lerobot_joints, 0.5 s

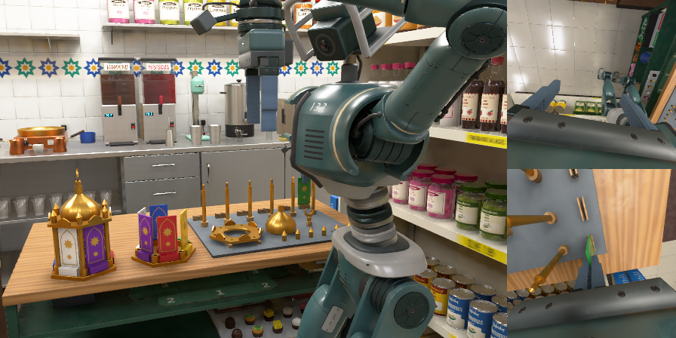R joints 91 126 -114 47 107 -73 -91, -93 -778 132, 0 0 -100, 17 -99 0, 3. L joints 9 125 19 109 133 -102 28, 305 359 484, 0 0 -100, 0 -100 0, 110. Torso joints 439. Base. Camera 429 1016 538, -17 -97 -19, -99 17 -1
{"right_j1.pos": 90.5, "right_j2.pos": 125.7, "right_j3.pos": -114.4, "right_j4.pos": 46.8, "right_j5.pos": 106.5, "right_j6.pos": -72.7, "right_j7.pos": -91.0, "right_grip.pos": 3, "left_j1.pos": 8.9, "left_j2.pos": 124.6, "left_j3.pos": 19.5, "left_j4.pos": 109.4, "left_j5.pos": 133.0, "left_j6.pos": -102.0, "left_j7.pos": 27.5, "left_grip.pos": 100, "t1.pos": 439.3, "forward.pos": 0.0, "left.pos": 0.0, "turn_left.pos": 0.0}

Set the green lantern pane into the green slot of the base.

{"right_j1.pos": 80.8, "right_j2.pos": 128.6, "right_j3.pos": -102.8, "right_j4.pos": 52.3, "right_j5.pos": 106.9, "right_j6.pos": -78.1, "right_j7.pos": -88.3, "right_grip.pos": 0, "left_j1.pos": 8.9, "left_j2.pos": 124.6, "left_j3.pos": 19.5, "left_j4.pos": 109.4, "left_j5.pos": 133.0, "left_j6.pos": -102.0, "left_j7.pos": 27.5, "left_grip.pos": 100, "t1.pos": 439.3, "forward.pos": 0.0, "left.pos": 0.0, "turn_left.pos": 0.0}
